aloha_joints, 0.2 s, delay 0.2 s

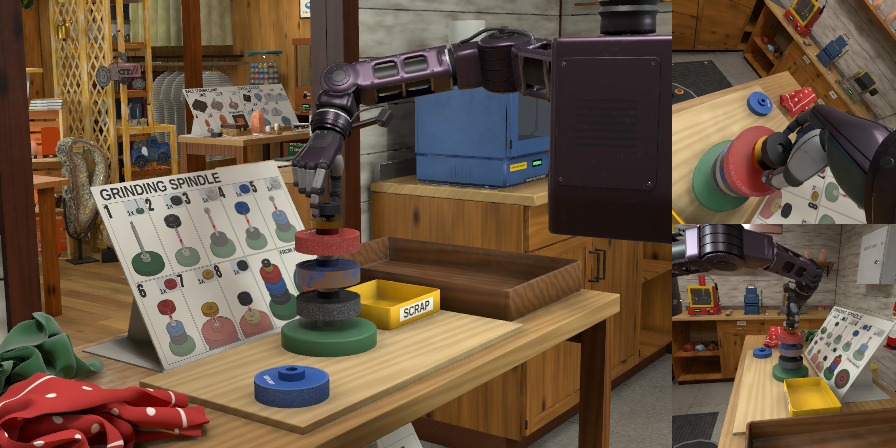R joints 101 37 -111 70 139 -69 -77, 545 -130 1088, 0 -1 -100, -13 99 -1, 37, tips 13 5 104, 13 73 105, 5 37 62, -8 34 55, -18 32 50. Torso joints 754. Base. Camera -282 1151 1325, 53 -83 -17, -85 -53 -2
[1.763, 0.649, -1.930, 1.219, 2.431, -1.199, -1.348, 0.45, 0.013, 0.005, 0.104, 0.013, 0.073, 0.105, 0.005, 0.037, 0.062, -0.008, 0.034, 0.055, -0.018, 0.032, 0.050, 0.754, 0.000, 0.000, 0.000]

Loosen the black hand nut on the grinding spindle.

[2.084, 0.723, -2.351, 1.695, 2.074, -0.500, -0.224, 0.46, 0.013, 0.006, 0.104, 0.013, 0.074, 0.105, 0.005, 0.037, 0.062, -0.008, 0.034, 0.055, -0.017, 0.032, 0.050, 0.755, 0.000, 0.000, 0.000]
